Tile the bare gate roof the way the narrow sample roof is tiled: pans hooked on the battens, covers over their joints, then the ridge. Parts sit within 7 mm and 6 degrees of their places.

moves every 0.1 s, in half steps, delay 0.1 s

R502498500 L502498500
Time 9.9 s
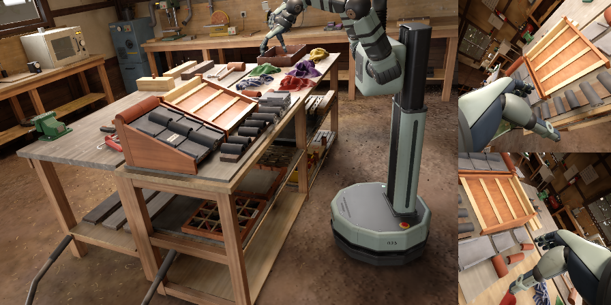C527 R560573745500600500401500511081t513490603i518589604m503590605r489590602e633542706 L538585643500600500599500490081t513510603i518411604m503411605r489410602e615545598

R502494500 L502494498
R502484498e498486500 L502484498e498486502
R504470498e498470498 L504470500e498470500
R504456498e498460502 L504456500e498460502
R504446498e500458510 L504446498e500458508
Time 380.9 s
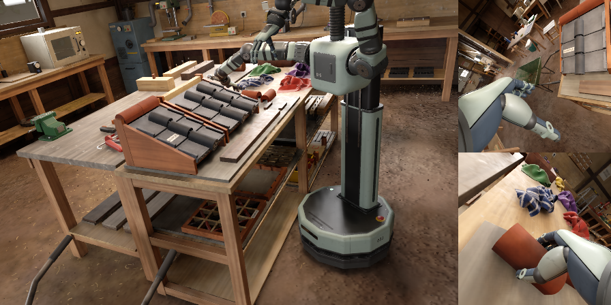C527 R481675798489599513576500565049t513509605i518570605m504571605r489571602e514597729 L522575574500600500588499547081t513510603i518411604m503411605r489410602e610536579

hold
hold
hold
R502498502
hold
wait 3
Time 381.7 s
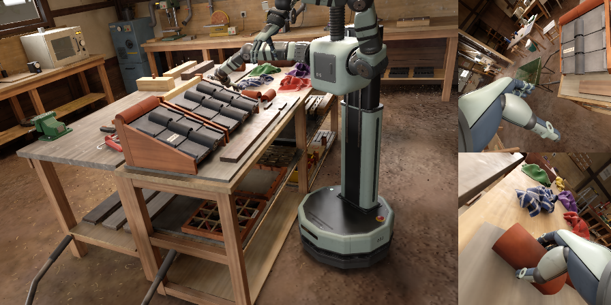C527 R481675799489599513576500565049t514509605i518571605m504571605r489571602e515597729 L522575574500600500588499547081t513510603i518411604m503411605r489410602e610536579

R504488498
R504478498
R502460498
R504448498
R504430498
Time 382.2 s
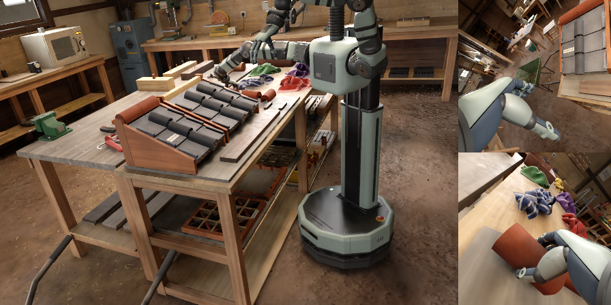C527 R481670799490599513576500565049t514509605i518570605m504571605r489571602e515594728 L521575574501600500588499547081t513510603i518411604m503411605r489410602e610536579

R504422498
R504424498
R504432498
R502448500t502543485r501493500
R502466500
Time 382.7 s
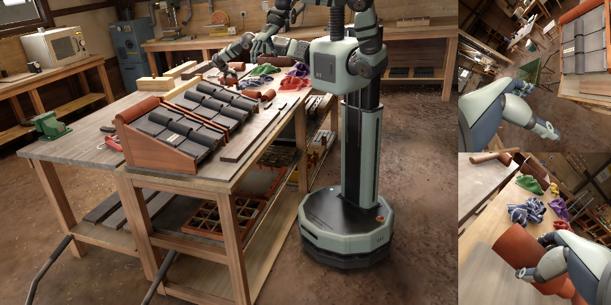C527 R481652798489599513576500564049t514509605i518570605m504571605r489571602e516583726 L522575574500600500588499547081t513510603i518411604m503411605r489410602e610536579

R504482498
hold
hold
hold
R504490498 L504494500
R504478498e498486498 L504482500e494482502
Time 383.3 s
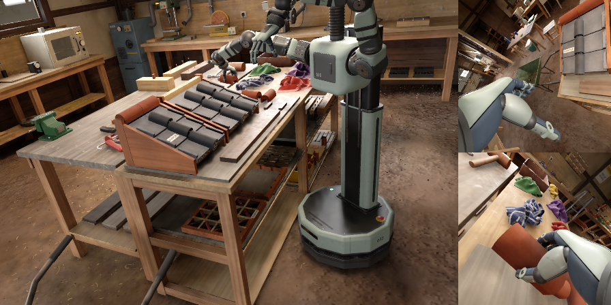C527 R481649798490599513576500564049t514509605i518570605m504571605r490571602e516581726 L522575574500600500588499547081t513510603i518411604m503411605r489410602e610536579

R504464498e498472498 L504468498e496468500
R504460498e498468500 L504464498e496462500
R504470498e498478500 L506474498e494474502
hold
hold
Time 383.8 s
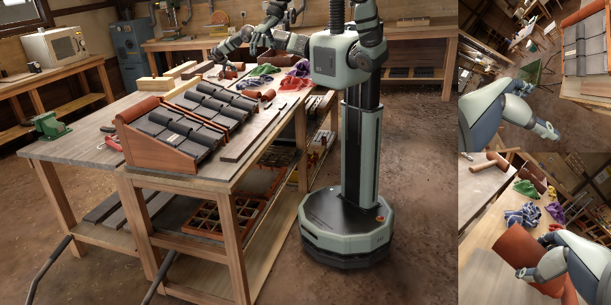C527 R481642798489599513576500564049t514509605i518570605m504571605r490571602e516574726 L522568574500600500588500547081t513510603i518411604m503411605r489410602e610529579

L502500498
Rt501542485
hold
B502501502
B510505513
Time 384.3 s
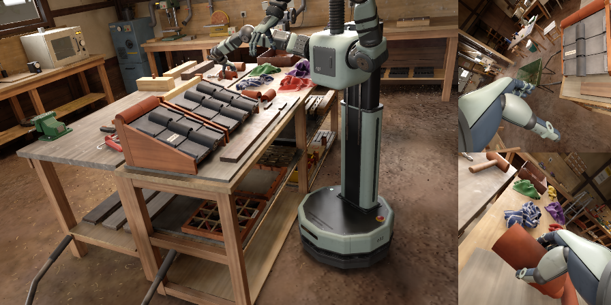C527 R481643798490599513576500564049t513509605i518570605m504571605r490571602e516574725 L522568574500600500588499547081t513510603i518411604m503411605r489410602e610529579

B520511529
B527515539
B525515536
B515509521
hold
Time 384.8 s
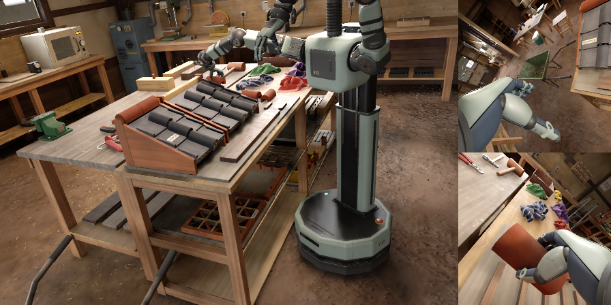C527 R459642770489599512569499572049t513509604i518570606m504571605r490571602e504573705 L524569551501600501583499556081t513510603i518411604m503411605r489410602e612529569

hold
hold
hold
hold
hold
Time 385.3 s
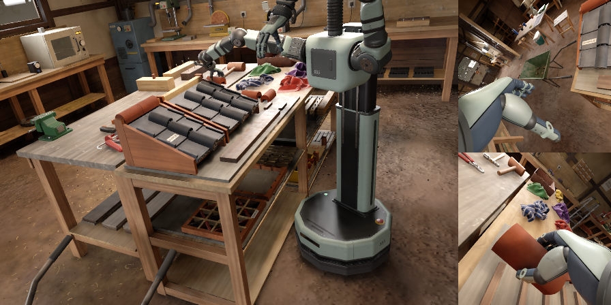C527 R461643774488599511569500572049t513509604i518570606m504571605r490571602e504574704 L526567555500600500583500556081t513510603i518411604m503411605r489410602e613529568

hold
hold
hold
R504484500500494500500
R500468494498488500500 L502502494
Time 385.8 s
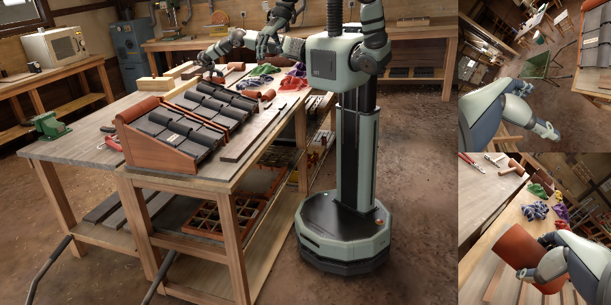C527 R461643772488599511569500573049t513509604i518570606m504571605r490571602e504574703 L525568554500600500583500556081t513510603i518411604m503411605r489410602e613529568

R496442490498476500500
R496422490496464500500
R488406484496456502500
R479402473496452502500t504543486i498475495r501493499
R465408459496450500500
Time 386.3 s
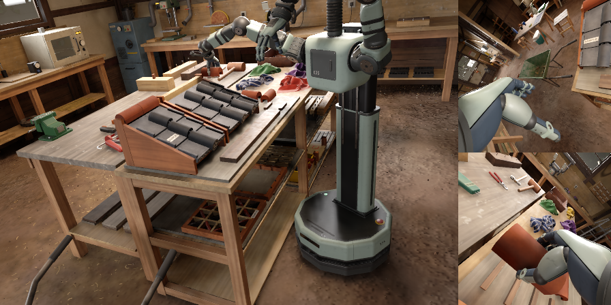C527 R457625769486599504544502590049t513509604i518570606m504571605r490571602e509560700 L525568553500600500583499556081t513510603i518411604m503411605r489410602e613529568

R456420447496450500500
R450434435498452502500
R446446426498452504500
R446458418498452504500
R446468416498454504500
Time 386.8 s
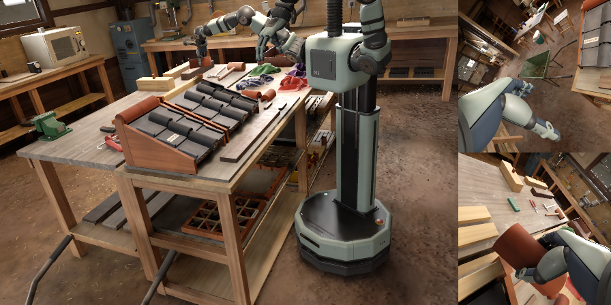C527 R444608752485599495500505600049t514509605i516570605m503570605r490570602e515548693 L525568553500600500583499556081t513510603i518411604m503411605r489410602e613529568

R447478412500456504500
R447484410500458504500
R449490408500458504500t501543486
R451496409500458504500
R453500409502458504500
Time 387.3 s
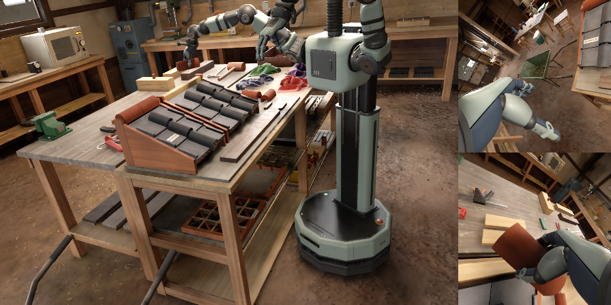C527 R429605728486598489460505592049t514509605i516570605m503570605r490570602e516546686 L525568553500600500583499556081t513510603i518411604m503411605r489410602e613529568

R453502407502458504500
R455506407500460504500
R457508407502460504500
R459510407502460502500
R461512407502462502500
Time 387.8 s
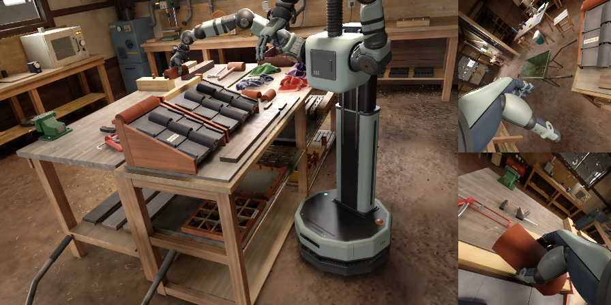C527 R415607703489598486429502570049t514509605i516570605m503570605r490570602e513550681 L525568553500600500583499556081t513510603i518411604m503411605r489410602e613529568

R464514415502464502500
R470512423502466502500
R482506447502476502500
R493502470502484502500
hold
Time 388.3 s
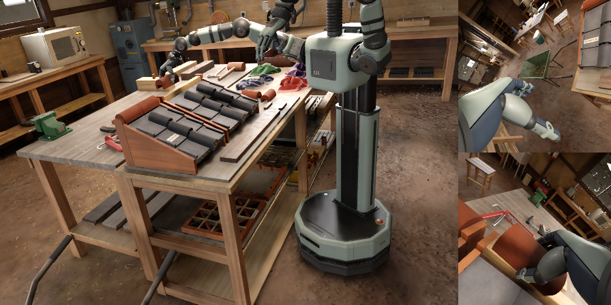C527 R407612684492599485412500547049t514509605i516570605m503570605r490570602e508559678 L525568553500600500583499556081t513510603i518411604m503411605r489410602e613529568

hold
R506494500498500500500
hold
hold
hold
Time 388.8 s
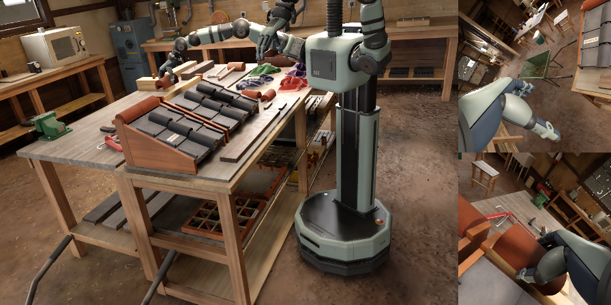C527 R406612683492598484411500545049t514509605i516570605m503570605r490570602e507560678 L525568553500600500583499556081t513510603i518411604m503411605r489410602e613529568

Rt500543486i501475495r500494500
R506494498
R506492496
hold
hold
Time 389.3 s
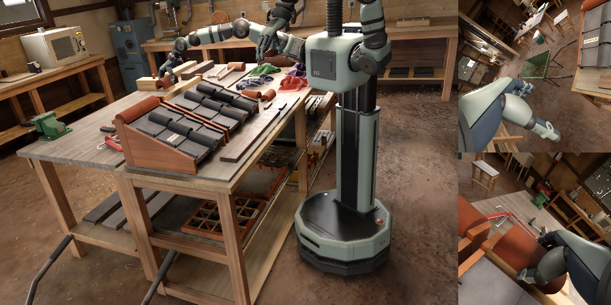C527 R406612683492598484411500545049t511509604i518570606m504571606r490571603e507559678 L525568553500600500583499556081t513510603i518411604m503411605r489410602e613529568

hold
R502504502502502500500t504543486
R500516504
R500528504502502500500
R502532502
R504528500
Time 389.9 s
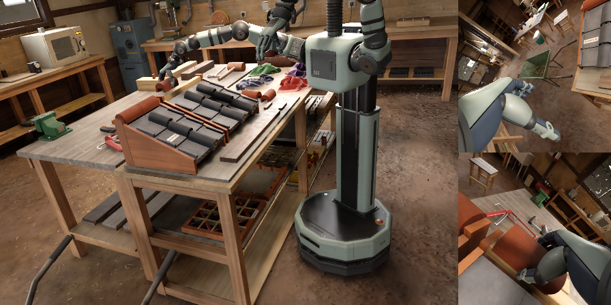C527 R405617683492599486411500546049t512509604i518570606m504571606r490571603e506562678 L525568553500600500583499556081t513510603i518411604m503411605r489410602e613529568

R506522498
R506516498
R506514498
R502512494
R500508490t505543486m500485497
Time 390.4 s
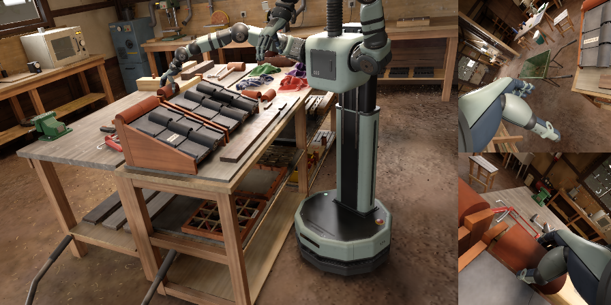C527 R406623683492599486411500546049t512509604i518570606m504571606r490571603e505564677 L525568553500600500583499556081t513510603i518411604m503411605r489410602e613529568

R498504488
R498502488
R502502492
R504500496
hold
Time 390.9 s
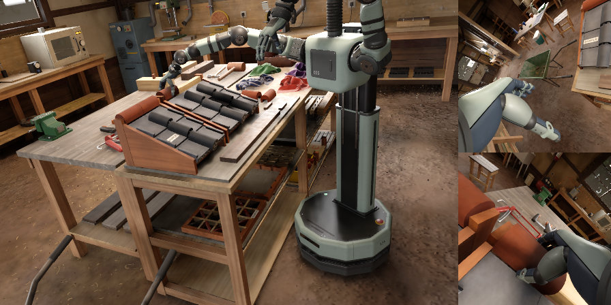C527 R404626681492599486411500546049t513509605i518570606m504571606r490571603e504567676 L525568553500600500583499556081t513510603i518411604m503411605r489410602e613529568

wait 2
R504498498t502523496i499487499m500492499r500497500
Rt501500500i500500501m500499500r500499500
Rt500499500i500501500m500501500r500501500
hold
Rt500501500i500500499m500501500r500501500
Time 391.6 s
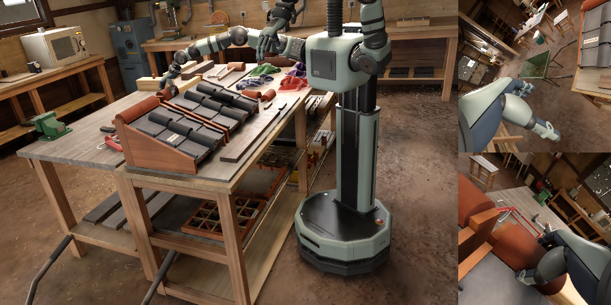C527 R404626681492599486411500546053t513506604i518572606m503572606r490572603e504567676 L525568553500600500583499556081t513510603i518411604m503411605r489410602e613529568

Rt501500500i500501500m500501500r500502500
Rt501496500i500505500m500505500r500506500
Rt501492499i500509500m500509499r500508500
Rt500492500i500510500m500509500r500509500
Rt499496500i500505500m500505500r500505499
Rt499500500i500500499m500501500r500501499
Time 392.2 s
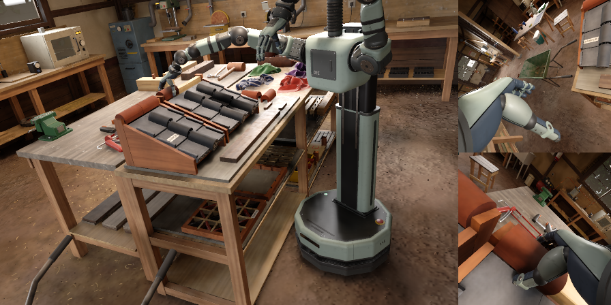C527 R404626681492599486411500546071t513499604i518582606m503581606r489581603e504567676 L525568553500600500583499556081t513510603i518411604m503411605r489410602e613529568

Ri500497500m500498500
Ri500497500m500497500r500498500
Rr500498500
hold
R504492498
R504480498
R506460500500504500500t500497501i500503500m500503500r500503500
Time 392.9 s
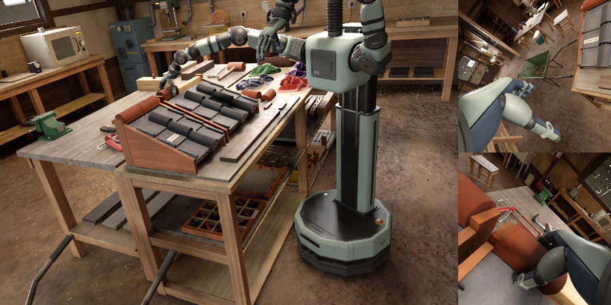C527 R404626681492599486411500546067t512500604i518579605m503579606r490580602e504567676 L525568553500600500583499556081t513510603i518411604m503411605r489410602e613529568

R512444504500512500500m500504500
R524438513502518498500t500497500i500503500r500503500
R539440527502524498500
R557448542502530498500
R572460558502534498500e543440479
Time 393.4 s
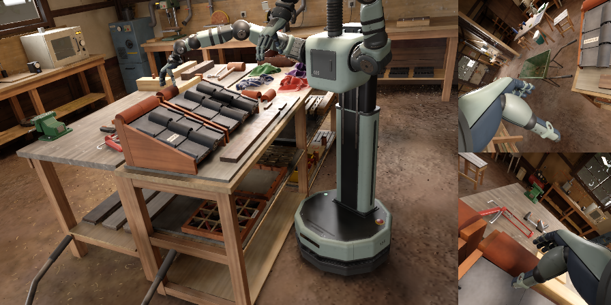C527 R408613684492599488418500557074t512496605i518583605m503583606r489583602e508559675 L525568553500600500583499556081t513510603i518411604m503411605r489410602e613529568

R582474566502534496500
R586486571502534496500
R586498571502534498500
R586506573502534498500
R586512571502534498500
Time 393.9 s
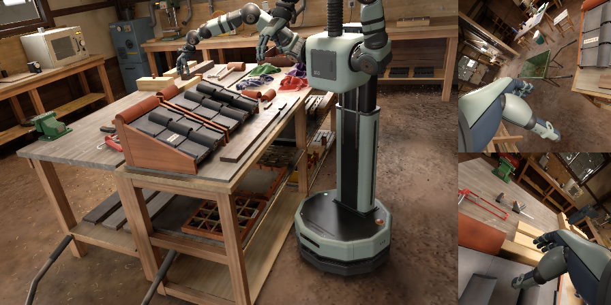C527 R429607701490599492439501580074t512496604i518583605m503583606r489583602e520544671 L525568553500600500583499556081t513510603i518411604m503411605r489410602e613529568

R584518570502534498500
R582522570502534498500
R580526570502532498500
R580528570502532500500e508492506
R580532570502532500500e502496508
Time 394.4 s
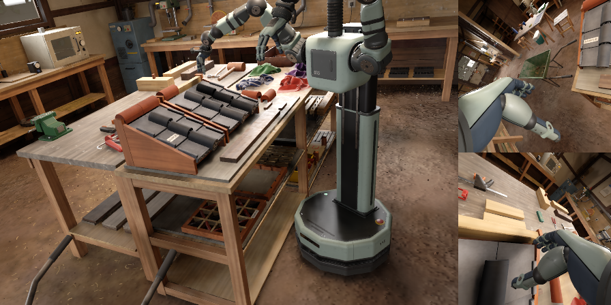C527 R450612721489599496467500594074t512496604i518583605m503583606r489583602e527537673 L525568553500600500583499556081t513510603i518411604m503411605r489410602e613529568

R580534568502532500500e498498516
R578538568500532500500e493502522
R576542568500532500500e489506526
R574544568502532500500
R574546568502532500500
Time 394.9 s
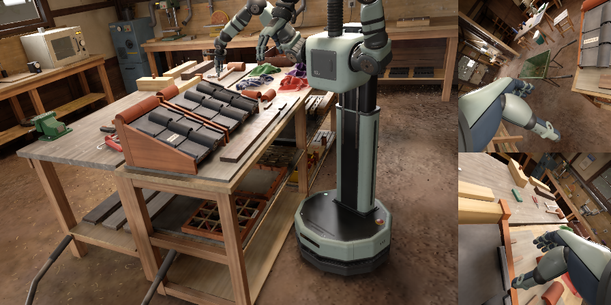C527 R471623740489599500496499600074t512496604i518583605m503583606r489583602e527536678 L525568553500600501583499556081t513510603i518411604m503411605r489410602e612529568

R572548566502532502500
R572550564502532502500
R572552564502532502500
R570556564500532502500
R568558564500532502500
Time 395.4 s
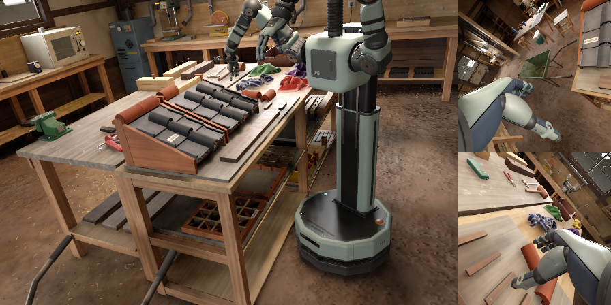C527 R490636758488599505526498597074t512496604i518583605m503583606r489583602e522541690 L525568553500600500583499556081t513510603i518411604m503411605r489410602e612529568

R566558564502532502500
R564562562502532504500
R558562560502532504500
R554560554502532504500
R543548541502526504500
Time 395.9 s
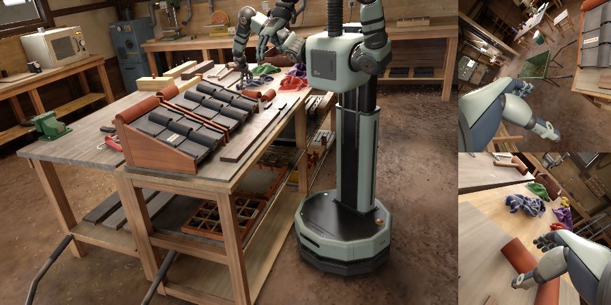C527 R506653776488599509553499585074t512496604i518583605m503583606r489583602e516552707 L525568553500600500583499556081t513510603i518411604m503411605r489410602e612529568

R527530525502518502500
R516514512500512502500
hold
hold
hold
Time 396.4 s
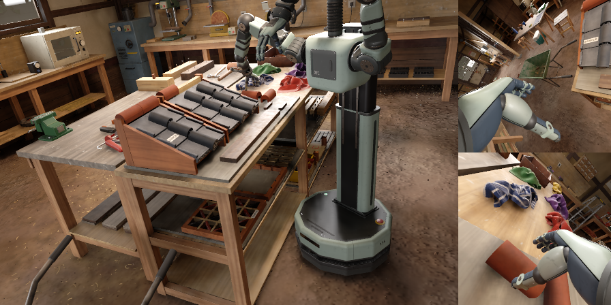C527 R513661782487598512566500575074t512496604i518583605m503583606r489583602e515558716 L525568553500600500583499556081t513510603i518411604m503411605r489410602e612529568

hold
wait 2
R500498500
R498498500
R500500500
hold
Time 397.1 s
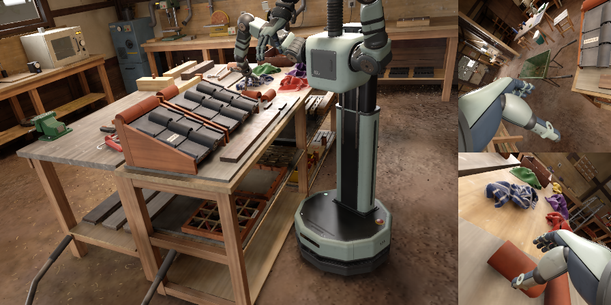C527 R512661782487598512566499575074t512496604i518583605m503583606r489583602e515558715 L525568553500600500583499556081t513510603i518411604m503411605r489410602e612529568

hold
R506508496
R508522492
R508536492500500498500
R506542494
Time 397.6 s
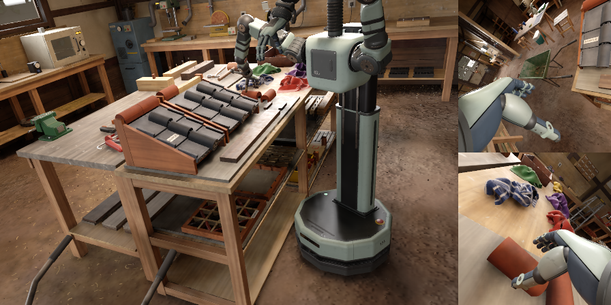C527 R513664781487598512566499575074t512496604i518583605m503583606r489583602e515560716 L525568553500600500583499556081t513510603i518411604m503411605r489410602e612529568

R504540498
R502534500
R502524500
R504514498
hold
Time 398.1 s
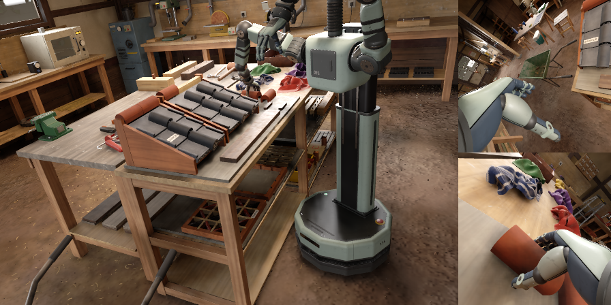C527 R513674781488599512566499575074t512496604i518583605m503583606r489583602e513568720 L525568553500600500583499556081t513510603i518411604m503411605r489410602e612529568

R502500500
Rt500502500i500499500m500499500r500498500
Rt500505500i500495500m500496500r500494500
Rt500505500
Rt500505500i500496500m500496500r500494500
Rt500505500i500496500m500496500r500494500
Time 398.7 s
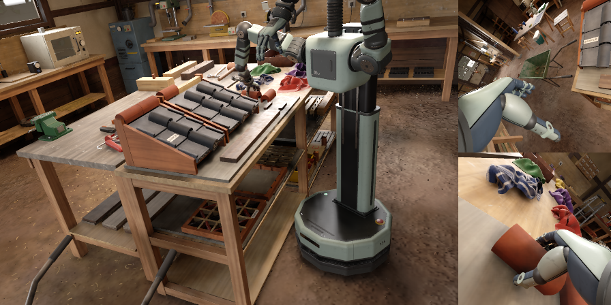C527 R513674781488599512566499575065t512501604i518578606m503579606r490577602e513568720 L525568553500600500583499556081t513510603i518411604m503411605r489410602e612529568

Rt500505500i500496500m500495500r500494500
Rt500505500i500496500r500495500
Rt500505500i500496500m500495500r500495500
Rt501500500i500496500m500495500r500498500
Ri500496500m500495500r500500501
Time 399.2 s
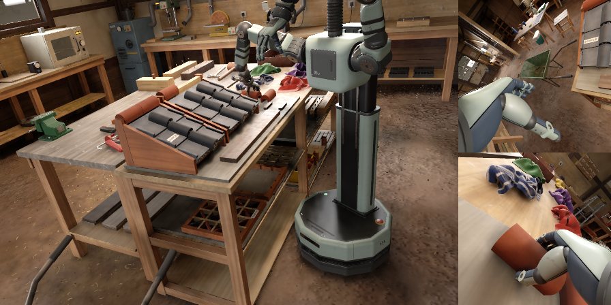C527 R513674781488599512566499575054t512506604i518572605m503573606r489571602e513568720 L525568553500600500583499556081t513510603i518411604m503411605r489410602e612529568

Ri500499500m500495500
Rt500508500i500497500m500498499r500499500
Rt501525497i500489499m500495499r500497499
Rt502540491i500479497m500490498r500495499
Rt503543487i499476495m500487497r500494499
Rt503543486i499474494m500485496r500493499
hold
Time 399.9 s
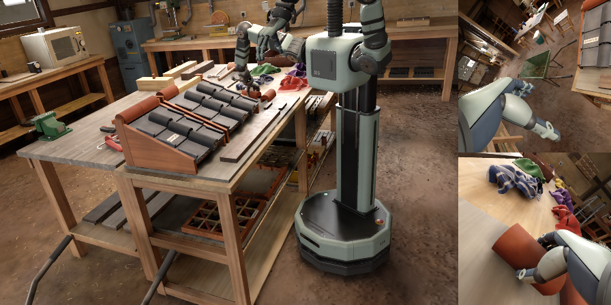C527 R513674781488599512566499575049t513508605i517570605m503570605r489570602e513568720 L525568553500600500583499556081t513510603i518411604m503411605r489410602e612529568

hold
Rm501485497
R502496498
R502486498
R502472498
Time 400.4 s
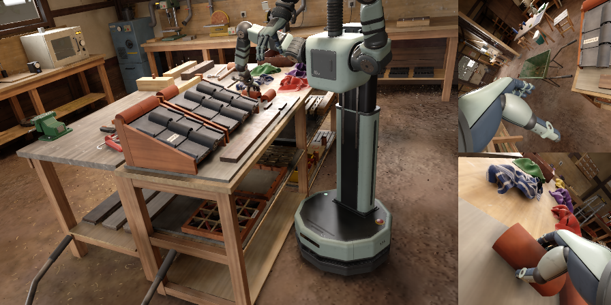C527 R513674781488599512566499575049t514508605i517570605m503570605r489569602e513568720 L525568553500600500583499556081t513510603i518411604m503411605r489410602e612529568

R500454498502492498500
R498436494502482498500
R490416486504472496500t501542486
R483406477504466496500
R471406469502464496500
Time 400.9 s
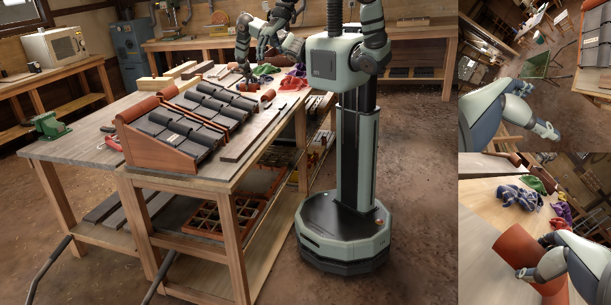C527 R511659779489599512553496584049t514508605i517570605m503570605r489569602e514558713 L525568553500600500583499556081t513510603i518411604m503411605r489410602e613529568

R461412463502462494500
R453418457502462494500
R445424450502462496500t500543486
R442430446500462496500
R438434442500462496500
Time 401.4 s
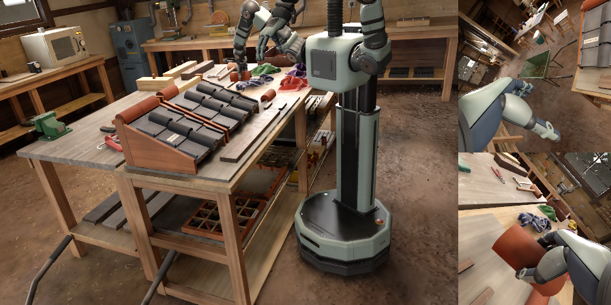C527 R498638768489599510521492598049t513508605i517570605m503570605r489569602e521543695 L525568553500600500583499556081t513510603i518411604m503411605r489410602e612529568

R434440442500462496500
R430444440500462496500
R426450438498462496500
R426454438498462498500
R424460440498462498500
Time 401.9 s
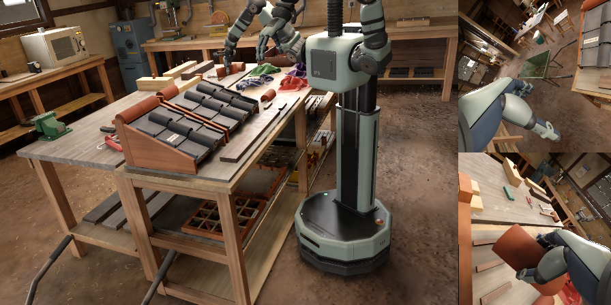C527 R479624751491599506485493599049t512508605i517570605m503570605r489570602e528536682 L525568553500600500583499556081t513510603i518411604m503411605r489410602e612529568

R422462438498462498500
R420466438496462500500
R420470436496460500500
R420474438496462500500
R420476440496462500500
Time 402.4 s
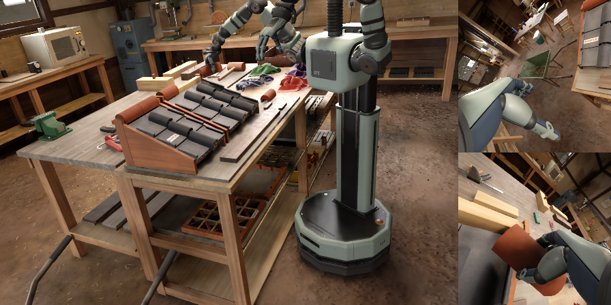C527 R457616734492600500451496587049t512508605i517570605m503570605r489570602e529535678 L525568553500600500583499556081t513510603i518411604m503411605r489410602e613529568

R418480440494462502500
R418484438494462502500
R420488442494462502500
R420490444494462504500
R426492446494462504500
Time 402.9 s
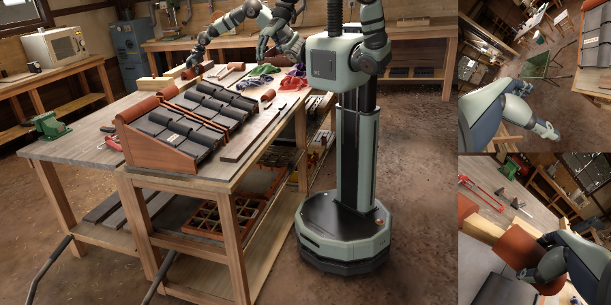C527 R434613718493599492424500565049t512508605i517570605m503570605r489570602e523540682 L525568553500600500583499556081t513510603i518411604m503411605r489410602e613529568

R433496452494466504500
R455496467494474504500
R477496481496482504500
R494494494
hold
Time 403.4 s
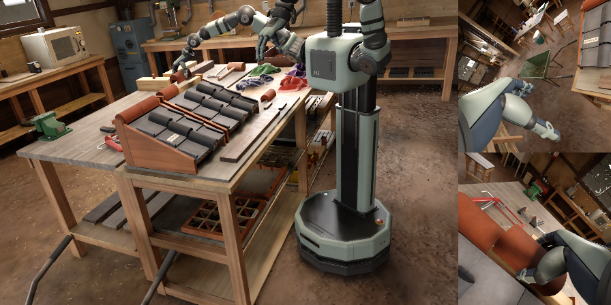C527 R420613709494599486410500544049t512508605i517570605m503570605r489570602e516547688 L525568553500600500583499556081t513510603i518411604m503411605r489410602e613529568

hold
hold
hold
hold
R504494498
R506494496
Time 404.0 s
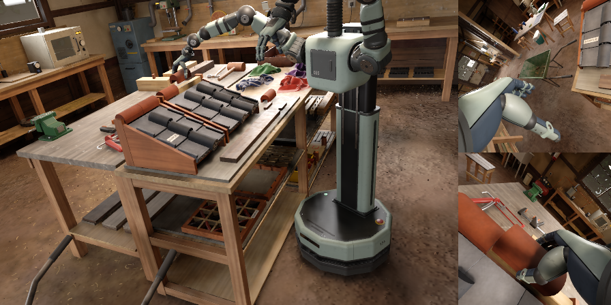C527 R420613709493599486410500545049t512508605i517570605m503570605r489570602e515547688 L525568553500600500583499556081t513510603i518411604m503411605r489410602e613529568

hold
hold
hold
R500494508496496502500
R496496516494494504500
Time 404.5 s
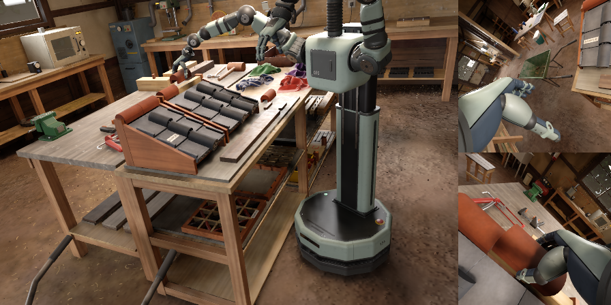C527 R420613708493599486410500545049t512508605i517570605m503570605r489570602e516547688 L525568553500600500583499556081t513510603i518411604m503411605r489410602e613529568

R496512514
R500528504
R504532498
R504526498
R504522498
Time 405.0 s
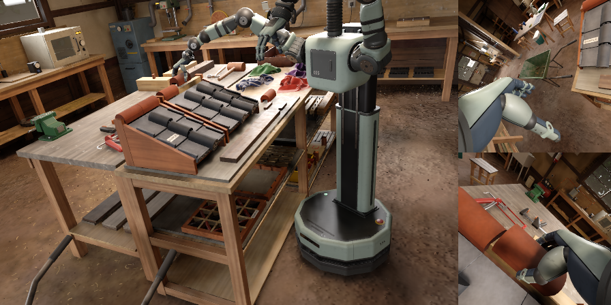C527 R419618710492598483409500542049t512508605i517570605m503570605r489570602e514550691 L525568553500600500583499556081t513510603i518411604m503411605r489410602e613529568

R506518500
R502514496
R500510490
R498506486
R498502486
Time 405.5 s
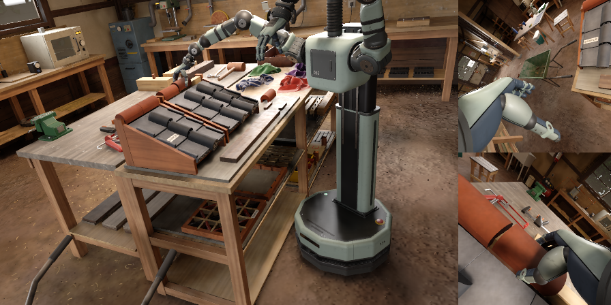C527 R419624709492598483409500542049t512508605i517570605m503570605r489570602e512552691 L525568553500600500583499556081t513510603i518411604m503411605r489410602e613529568

R498500492
R502498498
R504498498
hold
hold
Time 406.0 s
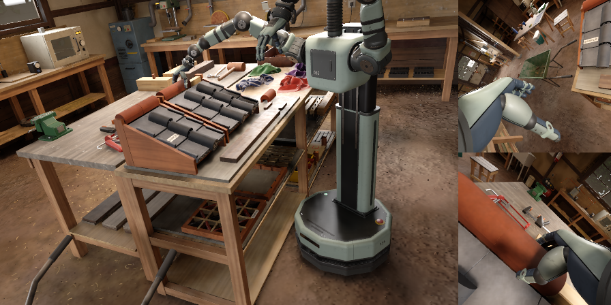C527 R418626708492598483409500542049t512508605i517570605m503570605r489570602e511553690 L525568553500600500583499556081t513510603i518411604m503411605r489410602e613529568

R504498498t500523496i501487499m501493499r501497500
Rt501500500i500499500m500499500r500499500
Rt500499500i500501500m500501500r500501500
hold
Rt500501500i500501500m500501500r500502500
Rt500501500i500501500m500501500
Rt500497500i500505500m500505500r500505500
Rt501493499i500509500m500508500r500508500
